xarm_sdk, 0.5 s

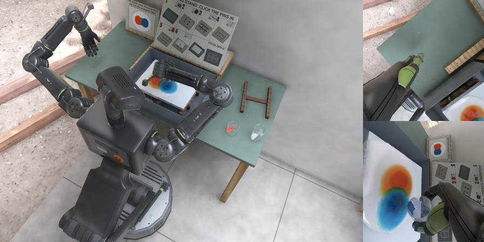R 444 -22 958, 41 -35 -84, 64 77 -1, 47, tips 16 13 125, 24 75 125, 7 75 125, -10 43 56, -22 42 51. L 389 343 1012, 9 -78 -61, -14 -62 77, 28, tips 56 -103 74, 27 -143 97, 4 -150 106, -17 -145 98, -40 -123 85. Base. Camera -415 -460 2002, 51 21 -84, 46 -89 6
right.set_servo_cartesian([444.1, -21.8, 958.0, -179.4, 32.8, 140.6])
right.set_gripper_position(414)
right.move_thumb(15.8, 13.3, 124.7)
right.move_index(24.2, 75.2, 125.2)
right.move_middle(6.7, 75.0, 125.0)
right.move_ring(-10.4, 43.4, 55.5)
right.move_little(-22.0, 41.8, 50.8)
left.set_servo_cartesian([388.6, 342.6, 1011.9, 128.5, -9.8, -1.1])
left.set_gripper_position(250)
left.move_thumb(55.6, -103.5, 74.5)
left.move_index(26.9, -143.3, 97.1)
left.move_middle(4.3, -150.1, 106.2)
left.move_ring(-17.5, -144.6, 97.8)
left.move_little(-39.6, -122.8, 84.9)
base.move(0.0, 0.0, 0.0)

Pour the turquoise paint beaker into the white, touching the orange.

right.set_servo_cartesian([450.5, -27.2, 959.3, -179.5, 12.0, 140.5])
right.set_gripper_position(284)
right.move_thumb(17.1, 32.3, 122.3)
right.move_index(23.3, 66.4, 123.6)
right.move_middle(6.3, 66.1, 122.8)
right.move_ring(-10.6, 43.7, 55.3)
right.move_little(-21.6, 41.7, 50.8)
left.set_servo_cartesian([388.6, 342.6, 1012.0, 128.6, -9.9, -1.1])
left.set_gripper_position(252)
left.move_thumb(56.1, -103.6, 74.2)
left.move_index(26.3, -142.7, 97.5)
left.move_middle(4.3, -153.2, 102.1)
left.move_ring(-17.6, -144.2, 98.0)
left.move_little(-39.4, -122.8, 85.0)
